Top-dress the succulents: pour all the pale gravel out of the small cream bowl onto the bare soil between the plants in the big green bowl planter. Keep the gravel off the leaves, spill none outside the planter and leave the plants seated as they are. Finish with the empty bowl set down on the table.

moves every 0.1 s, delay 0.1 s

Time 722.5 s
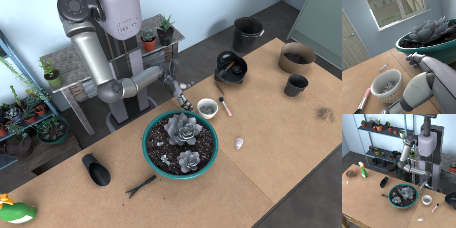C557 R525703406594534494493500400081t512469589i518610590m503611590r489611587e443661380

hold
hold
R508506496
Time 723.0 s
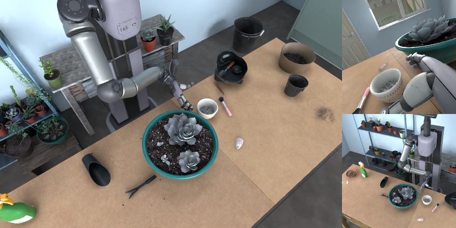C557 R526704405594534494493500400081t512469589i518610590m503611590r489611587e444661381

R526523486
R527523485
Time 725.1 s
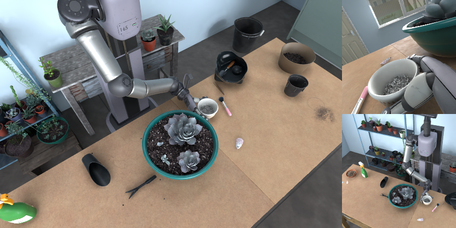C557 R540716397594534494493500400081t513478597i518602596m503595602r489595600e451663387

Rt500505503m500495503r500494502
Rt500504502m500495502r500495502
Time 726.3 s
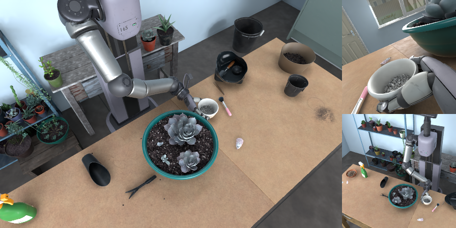C557 R540716397594534494493500400080t512496604i517592601m503586605r490589602e451663387

Rm501483500
Rt500524501
hold
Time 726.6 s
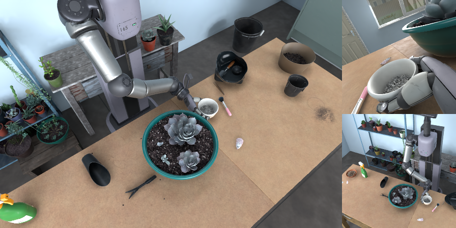C557 R540716397594534494493500400080t512495604i517591601m503585605r490588602e451663387

hold
R500487500
R499472499
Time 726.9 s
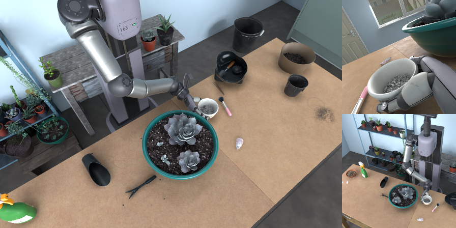C557 R540715397594534494493500400081t512496604i517592601m503586606r490588602e451662387

R497455498e492485476
R494444497500499500500e489480471
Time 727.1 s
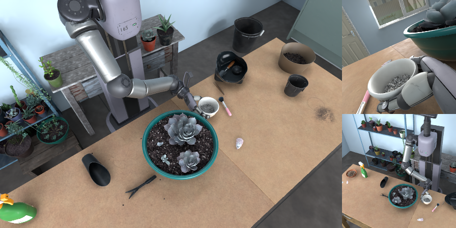C557 R540709396594534494493500400081t512496604i517592600m503586606r490588602e450660383

R490437494499498500500e486476467
R486435490t500522501m501481500
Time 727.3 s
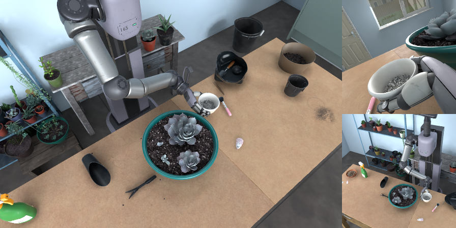C557 R539699396594535494494500400081t512496604i517593600m503586606r490588602e448656378

R480436486499497500500
R474439483499496500500
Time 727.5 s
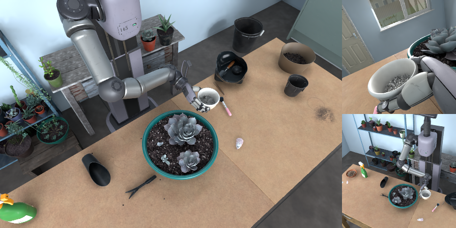C557 R536689393594535495495500400081t512496604i517593600m503586606r490588602e445651372

R467445479498495500500
R461451475497494501500
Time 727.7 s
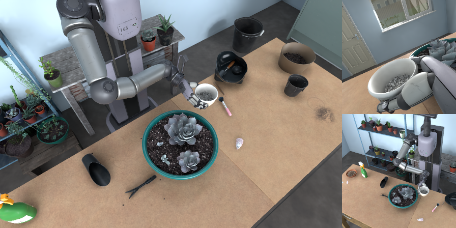C557 R531680390594535498498499400081t512496604i517593600m503586606r490588602e440645366

R455460470496494502500e442464471
R451468467495493503500
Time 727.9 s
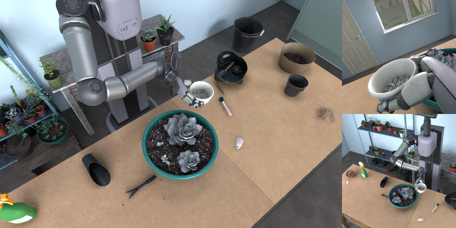C557 R524673385593536500501497400081t512496604i517593600m503586606r490588602e431639361

R447478465494493504500
R445487465492493505500
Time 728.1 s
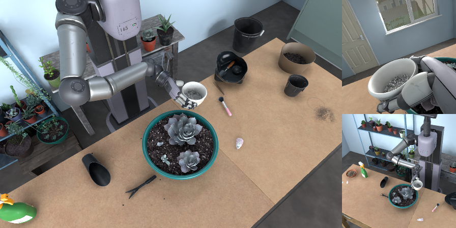C557 R515669380592538503506494400081t512496604i517593600m503586606r490588602e419633358

R445497464491493507500
R446505464489493509500t499521501
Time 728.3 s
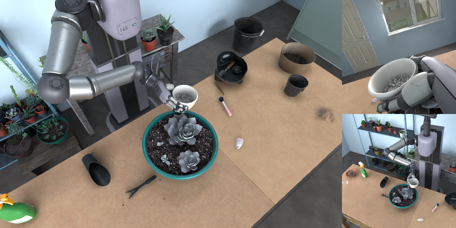C557 R506668374591541505510489401081t512496604i517593600m503586606r490588602e406628357

R447514465487494511500e430481518
R449520467485494512500e437488523
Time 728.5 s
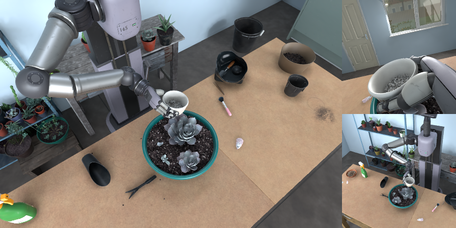C557 R497670368588547505515484402081t511496604i517593600m503586606r490588602e395624360

R453526470484495514500
R457529473483496515500
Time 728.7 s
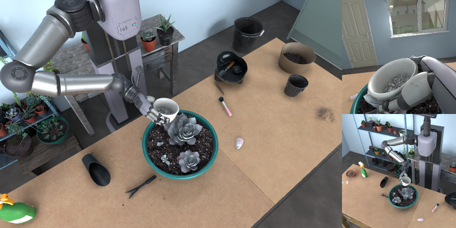C557 R489674362585553504519476405081t511496604i517593600m503586606r490588602e385622363

R465529478484497514500
R474525483485498512500
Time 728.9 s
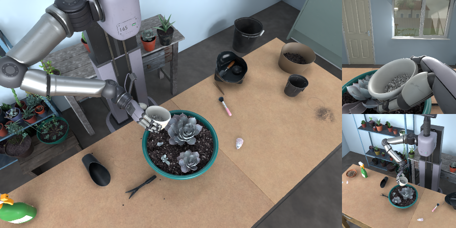C557 R483679358580560500523469408081t511496604i517593600m503586606r490588602e381622366

R484517490490499509500
hold
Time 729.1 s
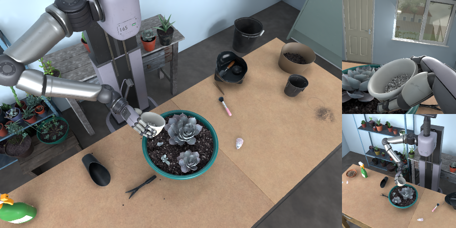C557 R479683356576565496526464410081t511496604i517593600m503586606r490588602e379622367

hold
hold
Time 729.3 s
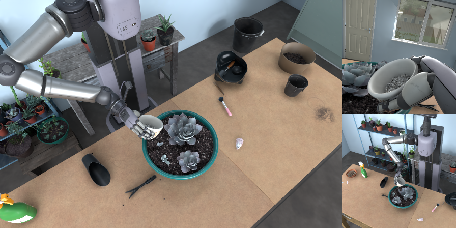C557 R478684355575566495527463411081t511496604i517593600m503586606r490588602e379622367

hold
hold
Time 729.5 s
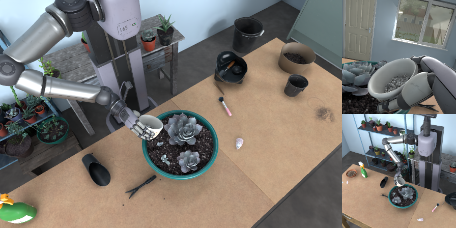C557 R478684355575566495527463411081t511496604i517593600m503586606r490588602e379622367

Rt499520501i500490503m502480500
R501498502
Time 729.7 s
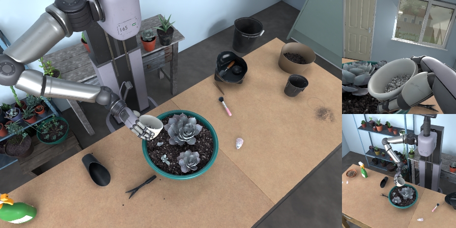C557 R478684355575566495527463411081t511496604i517593600m503586606r490588602e379622367

R502498502
hold
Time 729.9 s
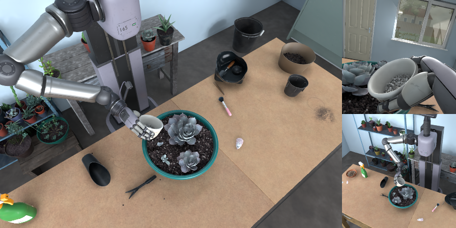C557 R478684355575566495527463411081t511496604i518592600m503586606r490588602e379622367

hold
hold
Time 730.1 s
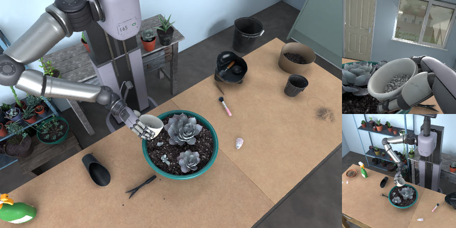C557 R479684355575566495527463411081t511496604i518592600m503586606r490588602e379622367

hold
R501498502495500504500
R501498503490500508500
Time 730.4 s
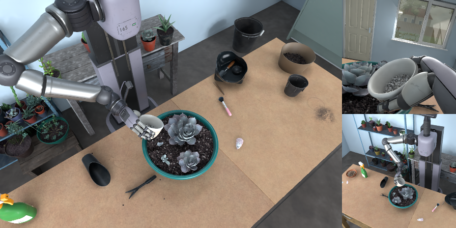C557 R479684355574567494527462411081t511496604i518592600m503586606r490588602e380622367

R502498505485500512500
R503499506482500514500
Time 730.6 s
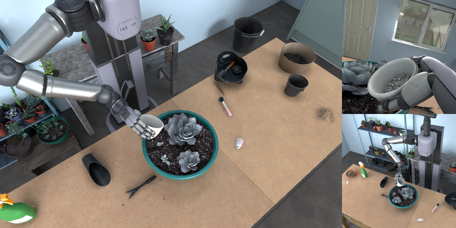C557 R479684356570570489529458414081t511496604i518592600m504586606r490588602e381622366

R504499507481499515500
R504499506481499515500t500520501m500479500
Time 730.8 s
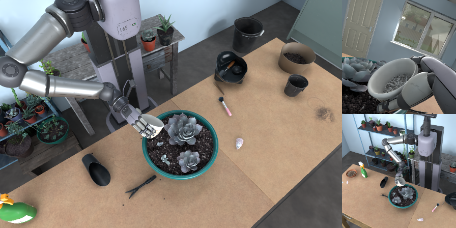C557 R479684356564574482533451419081t511496604i518592600m504586606r490588602e383622364

R504499506481500515500
R505499507482500514500
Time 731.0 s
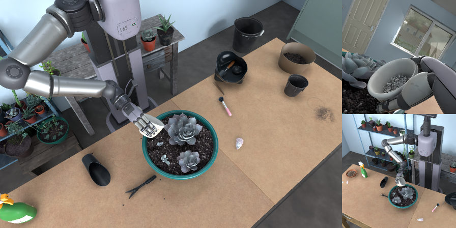C557 R479684357558577474538446425081t512496604i518592600m503586606r490588602e386622363

R505500507483500513500
R505500506485500512500
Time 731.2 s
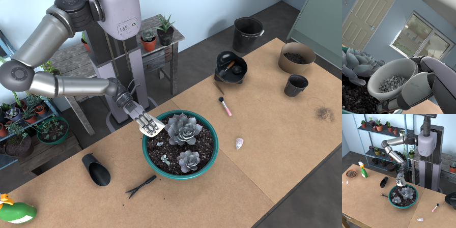C557 R480684358552578466542442430081t512496604i517592600m503586606r490588602e390623361

R504500505487500511500e516506495
R503500505489500509500
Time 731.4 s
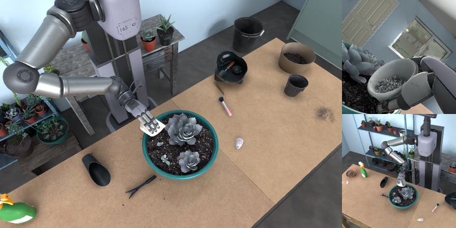C557 R480684358547579460546439435081t512496604i517592600m503586606r490588602e393624360

R503500505491500508500
R503499504492500507500
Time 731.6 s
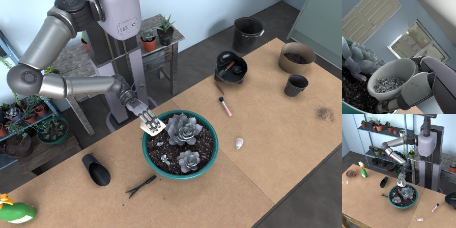C557 R481684359543578456549438438081t512496604i517592600m503586606r490588602e395625359

R503499503493500505500
R502499503494500504500
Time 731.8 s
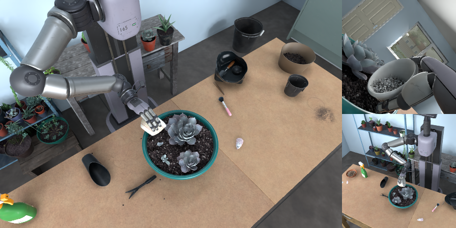C557 R481684359541578452551437441081t512496604i517592600m503586606r490588602e397625359

R501499503495500504500
R501499502495500504500
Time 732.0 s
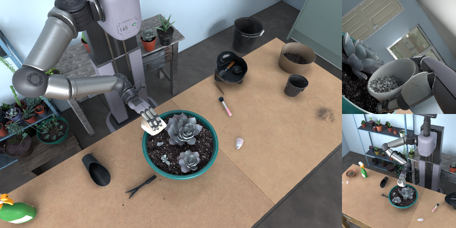C557 R481684359539577450552437443081t512496604i517592600m503586606r490588602e398625359

R501499502496500504500
R501500501496500503500
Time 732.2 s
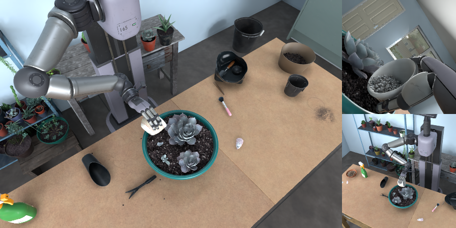C557 R481684359537577448554437445081t512496604i517592600m503586606r490588602e399626358

R501500501496500503500
R500500499495500503500
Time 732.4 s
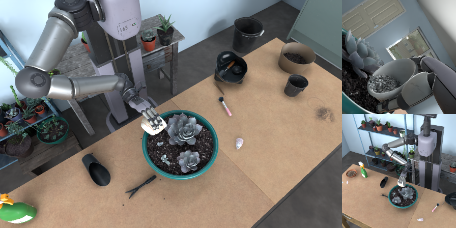C557 R481685359536576447555436446081t512496604i517592600m503586606r490588602e400626358

R499499498495500504500
R498499497496500504500
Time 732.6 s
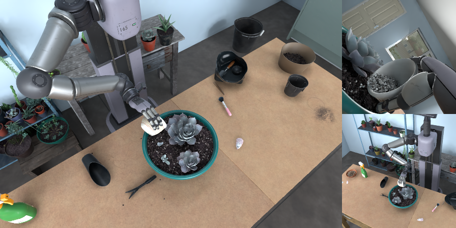C557 R481685359535576444556436448081t512496604i517592600m503586606r490588602e401626358

R497499495496500504500
R497499494496500503500
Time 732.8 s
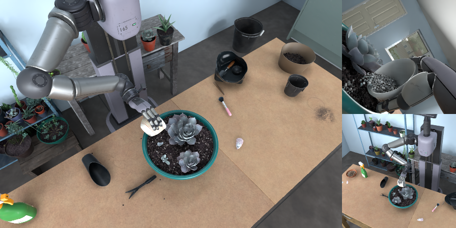C557 R480685358533575443558436449081t512496604i517592600m503586606r490588602e401625358

R496499493496500503500
R496499492496500503500
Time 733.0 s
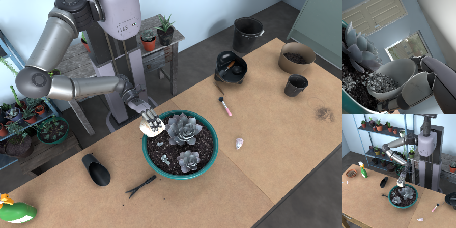C557 R480685356532574441559436450081t512496604i517592600m503586606r490588602e400625358

R495499491496500504500
R495499489495500504500
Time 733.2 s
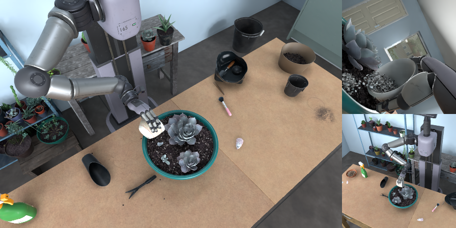C557 R479685355530574440560436452081t512496604i517592600m503586606r490588602e399624358

R494498488495500504500
R494498487495500503500t498520501i500489503m501479500
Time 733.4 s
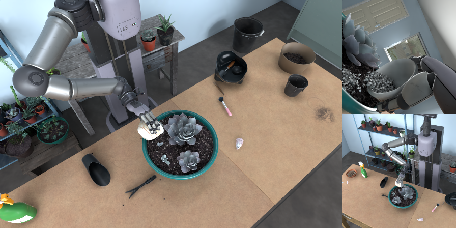C557 R478685353529573437561436454081t512496604i517592600m503586606r490588602e399623358

R495499487496500503500
R495499486496500503500
